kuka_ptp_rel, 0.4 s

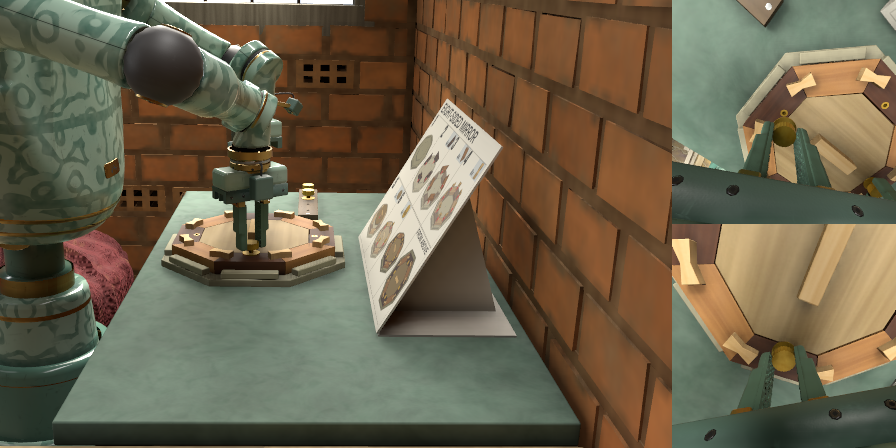R joints 83 19 -107 102 99 -86 160, 393 -48 880, 0 0 -100, 75 66 0, 24. L joints 57 40 -70 121 104 -123 152, 364 152 924, 0 0 -100, 58 -82 0, 24. Torso joints 375. Base. Camera 650 -1239 1284, -10 95 -29, 99 11 2

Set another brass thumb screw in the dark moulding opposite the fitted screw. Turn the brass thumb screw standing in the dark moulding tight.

R: PTP_REL {A1 -0.64, A2 0.07, A3 0.79, A4 -0.16, A5 0.13, A6 -0.98, A7 -15.41}
R: GRIP(38.9)
L: PTP_REL {A1 -2.79, A2 -0.43, A3 0.22, A4 -1.69, A5 -3.99, A6 1.88, A7 -2.75}
L: GRIP(0.0)
